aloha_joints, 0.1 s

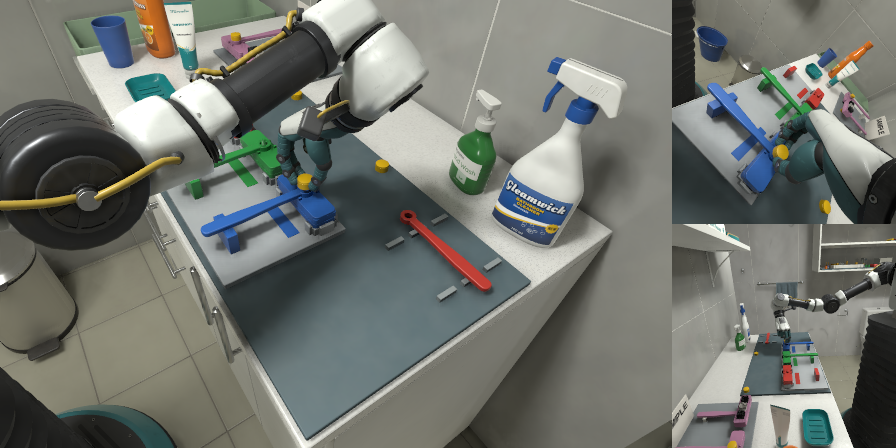R joints 55 17 48 48 -106 -87, 572 -294 85, -1 0 -100, 8 100 0, 16, tips 15 32 124, 24 62 125, 7 64 125, -11 43 56, -22 42 51. Torso joints 449. Base. Camera 189 -593 485, 59 37 -71, 57 -82 4
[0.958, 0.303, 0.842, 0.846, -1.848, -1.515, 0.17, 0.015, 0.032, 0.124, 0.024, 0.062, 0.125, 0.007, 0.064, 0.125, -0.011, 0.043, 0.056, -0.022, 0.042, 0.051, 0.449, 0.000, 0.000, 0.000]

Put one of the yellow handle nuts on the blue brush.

[0.873, 0.323, 0.988, 0.883, -1.801, -1.349, 0.01, 0.016, 0.046, 0.119, 0.023, 0.056, 0.123, 0.006, 0.056, 0.122, -0.011, 0.042, 0.056, -0.021, 0.042, 0.051, 0.449, 0.000, 0.000, 0.000]
